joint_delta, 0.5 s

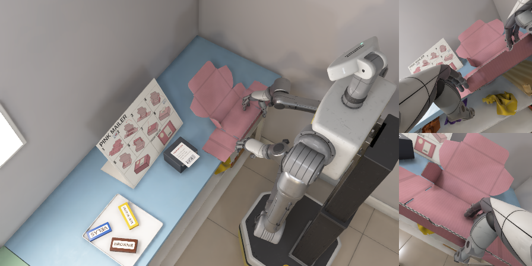R joints -8 18 -24 109 8 -62 28, 458 -213 804, -10 16 -98, 99 5 -10, 92, tips 10 -2 134, 24 102 136, 7 111 133, -11 99 131. L joints -1 19 -75 104 -50 -78 87, 357 20 836, 28 2 -96, -96 -6 -28, 49, tips 13 -18 134, 25 -83 135, 7 -84 135, -11 -84 131. Torso joints 891. Base. Camera -19 916 2527, 31 -42 -85, -80 -60 1

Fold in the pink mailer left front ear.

R509502499483521486499496t500501500i500500500m499494502 L549469540472595505455501t500499500i499499500m500500500r500499500 B500500500
